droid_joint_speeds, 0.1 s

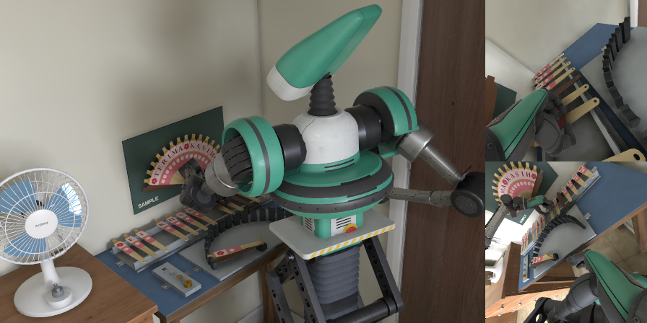R joints -55 24 5 134 80 -49 25, 181 -85 108, -17 96 -23, 85 2 -53, 96, tips 15 -12 123, 21 106 124, 4 106 125, -13 107 122, -28 104 102. L joints 47 13 -39 48 68 -65 -64, 568 80 26, -2 0 -100, -29 96 1, 9, tips 18 -29 107, 18 -62 109, 7 -44 68, -10 -41 61, -22 -40 55. Torso joints 337. Base. Camera -1054 721 1015, 82 -38 -42, -44 -90 -6

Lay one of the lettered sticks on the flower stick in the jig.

[0.00, 0.00, 0.00, 0.00, 0.00, 0.00, 0.00, 0.00, 0.000, 0.000, 0.000, 0.000, 0.000, 0.000, 0.000, 0.000, 0.000, 0.000, 0.000, 0.000, 0.000, 0.000, 0.000, 0.00, 0.13, 0.02, 0.39, -0.04, -0.20, 0.28, 1.00, 0.000, 0.000, 0.000, 0.000, 0.000, 0.000, 0.000, 0.000, 0.000, 0.000, 0.000, 0.000, 0.000, 0.000, 0.000, 0.000, 0.000, 0.000, 0.00]
